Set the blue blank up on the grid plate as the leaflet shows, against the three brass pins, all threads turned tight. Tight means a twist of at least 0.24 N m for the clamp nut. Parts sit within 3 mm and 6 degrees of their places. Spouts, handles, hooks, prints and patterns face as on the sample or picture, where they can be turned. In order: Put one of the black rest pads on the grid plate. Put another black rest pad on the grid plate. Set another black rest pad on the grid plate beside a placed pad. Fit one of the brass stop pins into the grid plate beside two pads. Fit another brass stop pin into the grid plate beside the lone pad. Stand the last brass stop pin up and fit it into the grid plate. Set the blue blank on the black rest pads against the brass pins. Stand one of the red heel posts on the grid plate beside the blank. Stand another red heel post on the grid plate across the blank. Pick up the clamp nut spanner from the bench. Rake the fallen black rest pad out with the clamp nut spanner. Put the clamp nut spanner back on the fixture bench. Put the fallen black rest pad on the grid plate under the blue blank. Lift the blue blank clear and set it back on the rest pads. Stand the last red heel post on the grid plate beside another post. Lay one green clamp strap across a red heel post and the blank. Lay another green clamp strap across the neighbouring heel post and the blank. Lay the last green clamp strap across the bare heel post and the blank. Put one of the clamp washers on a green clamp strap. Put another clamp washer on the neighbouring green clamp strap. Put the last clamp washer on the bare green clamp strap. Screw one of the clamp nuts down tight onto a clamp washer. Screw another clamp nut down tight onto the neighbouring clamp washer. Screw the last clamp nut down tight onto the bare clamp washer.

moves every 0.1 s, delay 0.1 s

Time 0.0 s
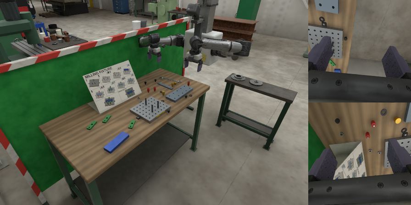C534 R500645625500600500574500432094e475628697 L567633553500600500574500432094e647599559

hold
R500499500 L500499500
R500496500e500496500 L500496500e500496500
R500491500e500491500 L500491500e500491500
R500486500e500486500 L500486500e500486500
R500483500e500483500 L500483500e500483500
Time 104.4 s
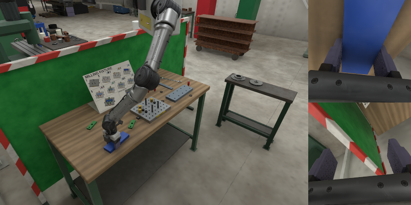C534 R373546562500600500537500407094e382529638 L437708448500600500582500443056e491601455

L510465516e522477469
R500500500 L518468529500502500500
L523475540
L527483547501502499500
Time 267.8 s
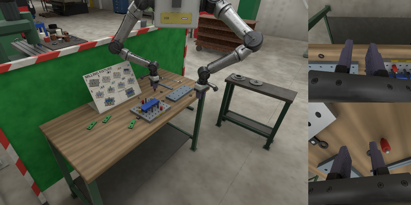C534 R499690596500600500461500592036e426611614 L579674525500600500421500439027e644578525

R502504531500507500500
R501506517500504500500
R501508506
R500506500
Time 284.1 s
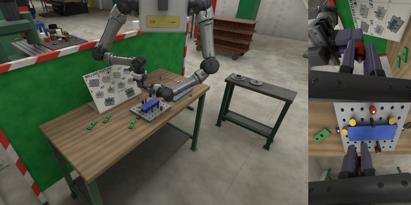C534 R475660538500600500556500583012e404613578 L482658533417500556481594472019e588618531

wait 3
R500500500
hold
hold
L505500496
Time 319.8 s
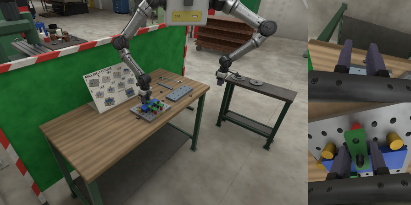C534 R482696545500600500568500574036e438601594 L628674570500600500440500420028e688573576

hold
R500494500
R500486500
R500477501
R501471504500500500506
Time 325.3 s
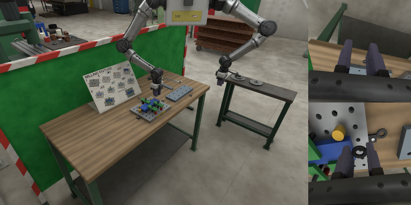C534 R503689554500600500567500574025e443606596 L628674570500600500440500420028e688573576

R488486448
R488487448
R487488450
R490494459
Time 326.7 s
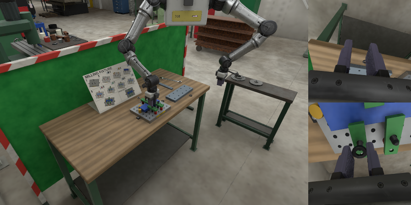C534 R495687523500600500567500574025e450604580 L628674570500600500440500420028e688573576

R500504501
R500504500
R500505500
R500505500
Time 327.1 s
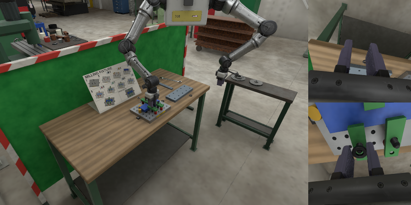C534 R495689523500600500567500574025e451605580 L628674570500600500440500420028e688573576

R500505500
R500505500
R500505500
R500505500
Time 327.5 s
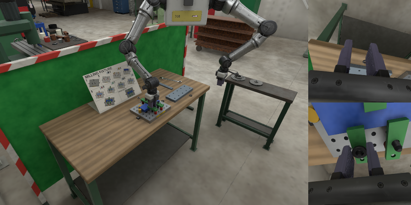C534 R495691523500600500567500574025e452606580 L628674570500600500440500420028e688573576

R500505499
R500505500500500500510
R500503500500501500509
hold
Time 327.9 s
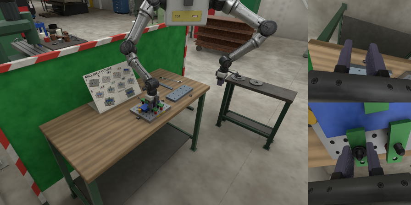C534 R495693523500600500567500574025e454606580 L628674570500600500440500420028e688573576

R500501500
hold
hold
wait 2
R500493500
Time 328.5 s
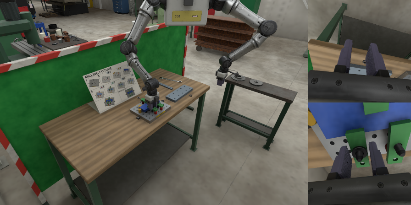C534 R495693523500600500568500574034e454606580 L628674570500600500440500420028e688573576

R501485501
R505476504
R512472509500500500508
R522478517e493497503
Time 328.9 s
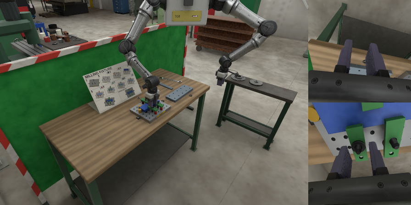C534 R497685524499600500568500574034e449604581 L628674570500600500440500420028e688573576

R532489525
R539501531
R542510533
R543514534
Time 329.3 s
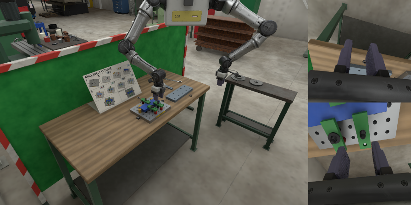C534 R511682535499600500568500574042e453608584 L628674570500600500440500420028e688573576

R543514533
R542513533
R542513533
R542514533
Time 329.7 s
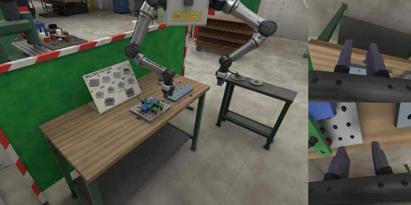C534 R529688550499600500568500574042e464616589 L628674570500600500440500420028e688573576

R542514533
R542513534
R541513533
R542513533e533510511
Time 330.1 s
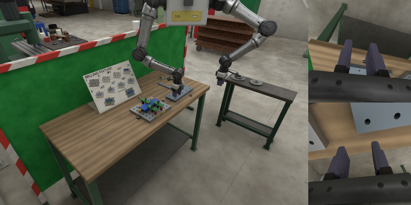C534 R548694564499600500568500574042e478623595 L628674570500600500440500420028e688573576

R542513533
R542513533
R541514533
R537512529
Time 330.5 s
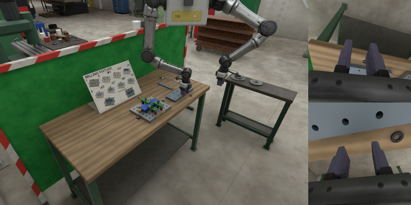C534 R566700579499600500568500574042e495626601 L628674570500600500440500420028e688573576

R531511524
R518511514
R508511507
R501507502
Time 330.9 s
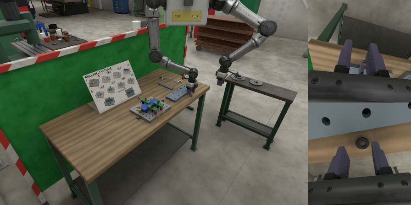C534 R577705587499600500568501574042e504627605 L628674570500600500440500420028e688573576

hold
hold
hold
R500504499500499499500
R501508499
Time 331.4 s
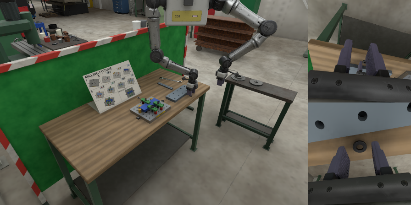C534 R577706587500600500568500574042e505627605 L628674570500600500440500420028e688573576

R501510500
R500509501
R499505500
R500501500
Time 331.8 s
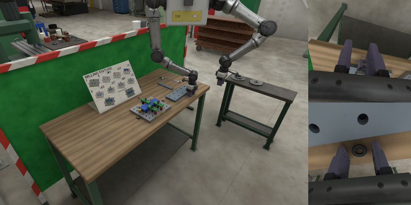C534 R577710587500600500567500574042e507627605 L628674570500600500440500420028e688573576

hold
R500500500500500500460
R500500500500500500460
R500501500500500500460
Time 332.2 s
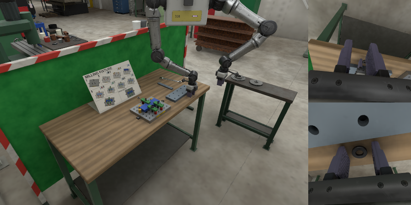C534 R577710587500600500567500574042e507627605 L628674570500600500440500420028e688573576

R500500500500500500460
R500500500
hold
hold
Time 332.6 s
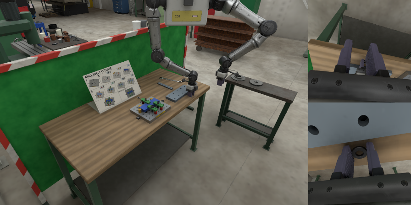C534 R577711587500600500567500574025e507627605 L628674570500600500440500420028e688573576

hold
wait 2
R500494500
R498487499
R491480493
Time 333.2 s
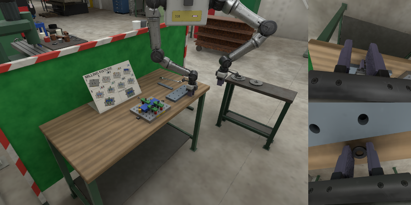C534 R577708587501600500567500574025e505627605 L628674570500600500440500420028e688573576

R482476487e473499490
R471478478
R463483472
R459487470
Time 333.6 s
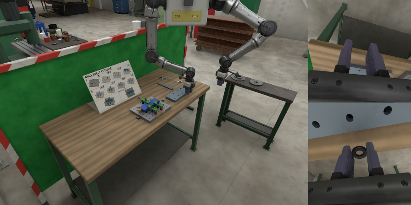C534 R566699579501600500567500574025e491626600 L628674570500600500440500420028e688573576

R459488470
R459488469
R459488469
R459488469
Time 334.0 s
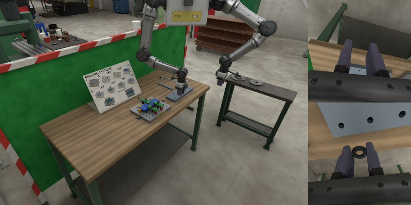C534 R548693565500600500567500574025e476622595 L628674570500600500440500420028e688573576

R459488470e467485486
R459489470e468484486
R458489469
R459488470
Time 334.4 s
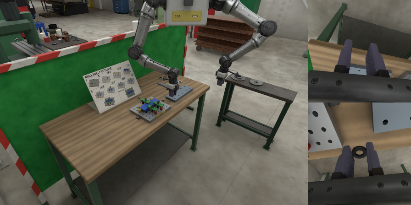C534 R530688552500600500567500574025e462615590 L628674570500600500440500420028e688573576

R459488470
R460488470
R462490472
R468496477
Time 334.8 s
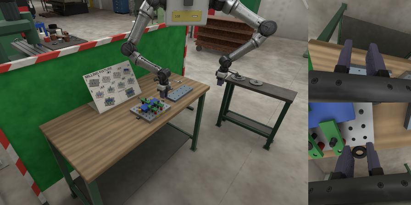C534 R513683539500600500567500574025e452608586 L628674570500600500440500420028e688573576

R477504483
R487509490
R495511496
R499508500
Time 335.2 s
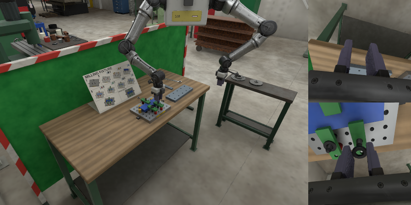C534 R506686534501600500567500574025e450607585 L628674570500600500440500420028e688573576

hold
hold
hold
R501501500
R501502500
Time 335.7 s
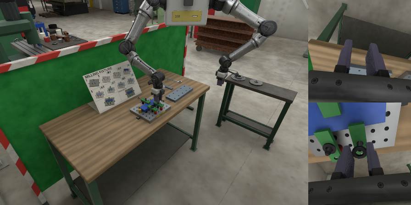C534 R506687535500600500567500574025e451607585 L628674570500600500440500420028e688573576

R501503500
R500504500
R499505500
R499505500
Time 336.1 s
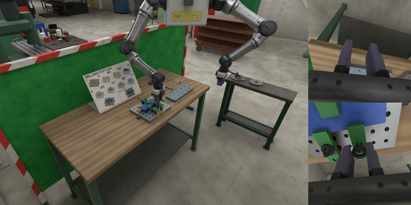C534 R506689535500600500567500574025e452608585 L628674570500600500440500420028e688573576

R500505500
R501505499
R500505500
R500505500
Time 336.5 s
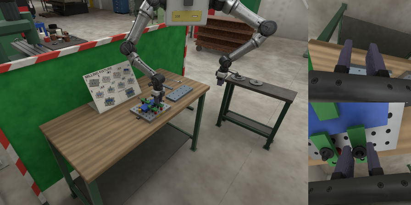C534 R506691534500600500567500574025e453608585 L628674570500600500440500420028e688573576

R500505500
R501505500
R500504500500501500510
R500502500500501500509
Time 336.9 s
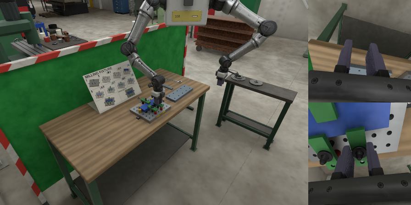C534 R506693535500600500567500574025e454609585 L628674570500600500440500420028e688573576

hold
hold
hold
hold
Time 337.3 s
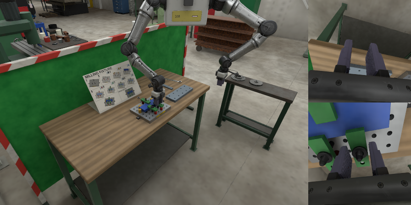C534 R506693535500600500568500574034e454609585 L628674570500600500440500420028e688573576

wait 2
R500494500
R500487500
R500480502
R502477506500502500508
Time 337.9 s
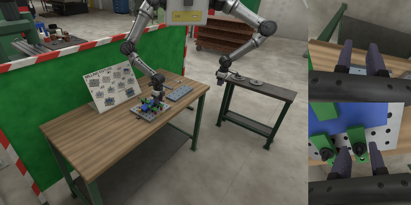C534 R506688535500600500568500574034e451608585 L628674570500600500440500420028e688573576

R504484515500512500500
R507495524500524500500
R511506534500533500500e501511527
R513512540500537500500
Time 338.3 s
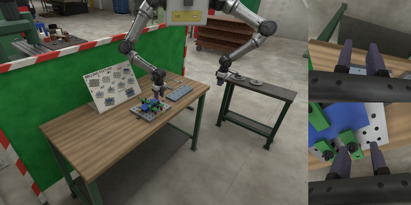C534 R509685544500600500587500549042e450610593 L628674570500600500440500420028e688573576

R514515542500539500500
R513517541500539500500
R511519536500536500500
R509522529500530500500
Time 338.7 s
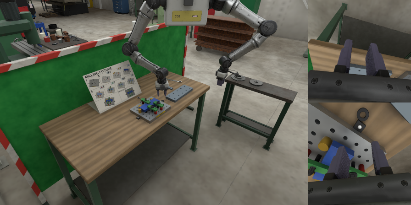C534 R515692562500600500600500495042e455617610 L628674570500600500440500420028e688573576

R506528519500518500500
R503532510
R501526503
R500517501
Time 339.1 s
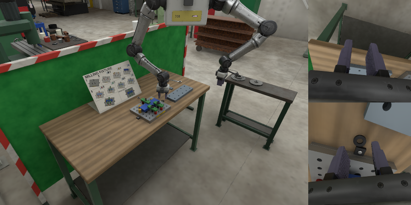C534 R516704567500600500598500479042e461620615 L628674570500600500440500420028e688573576

R500508500
hold
hold
hold
R499504500
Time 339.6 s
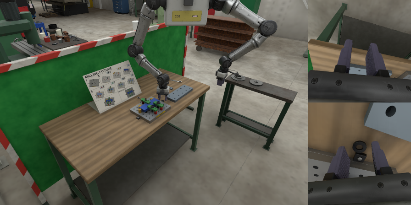C534 R516706567500600500598500479042e462621615 L628674570500600500440500420028e688573576

R500508499
R501510499
R500509499
R499505500
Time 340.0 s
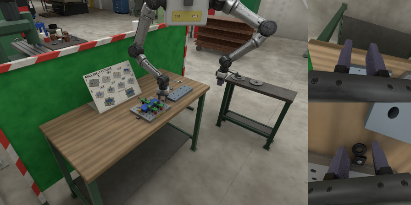C534 R516710567500600500598500479042e464622614 L628674570500600500440500420028e688573576

hold
hold
R501500500500501500460
R500500500500501500460
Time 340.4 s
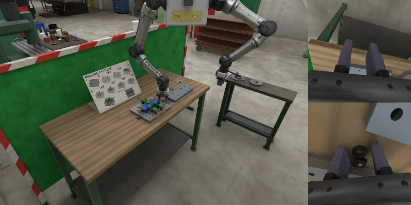C534 R516710567500600500598500479042e465622614 L628674570500600500440500420028e688573576

R500500500500500500460
hold
hold
hold
hold
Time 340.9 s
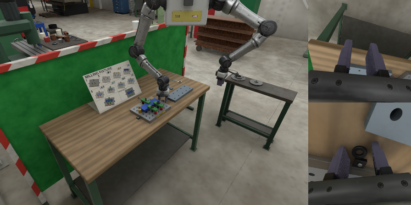C534 R516710567500600500598500479036e465622614 L628674570500600500440500420028e688573576

R500500500500500500464
hold
hold
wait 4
R501494499
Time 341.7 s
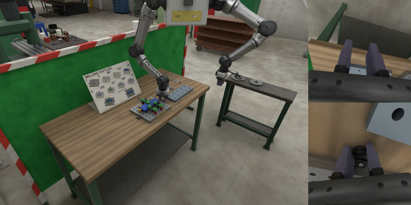C534 R516710567500600500598500478026e465622614 L628674570500600500440500420028e688573576

R501486499e491496498
R496473495
R488464492
R478462487
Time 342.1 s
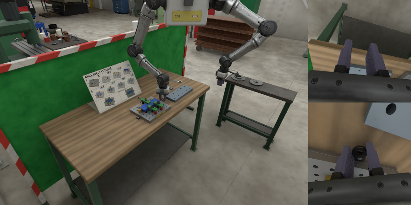C534 R515702566500600499598500479026e458619614 L628674570500600500440500420028e688573576

R469466480
R462472474
R458478472
R458482473
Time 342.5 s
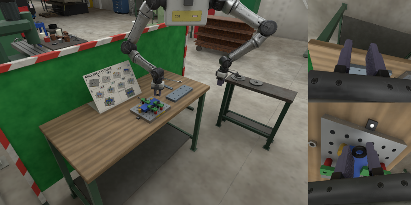C534 R501688557500600500598500479026e446611610 L628674570500600500440500420028e688573576

R460485473
R466492477
R475500483
R486507491
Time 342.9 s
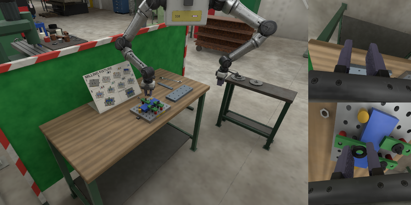C534 R485683546500600500598500479026e439606606 L628674570500600500440500420028e688573576

R495511497
R500508500
R500503500
hold
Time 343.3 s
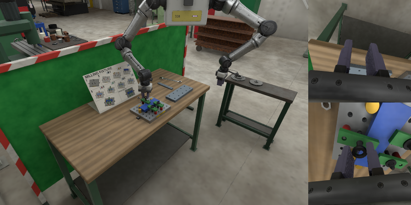C534 R483687545500600500598500478026e440606606 L628674570500600500440500420028e688573576

hold
hold
R500501500
R500503500
R501504500
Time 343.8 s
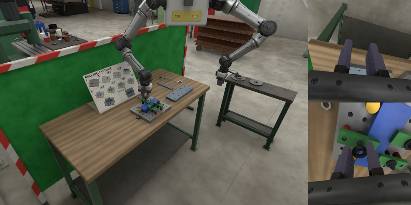C534 R483687545500600500598500479026e441607606 L628674570500600500440500420028e688573576

R500505500500500501500
R500505500
R500505500
R500505500
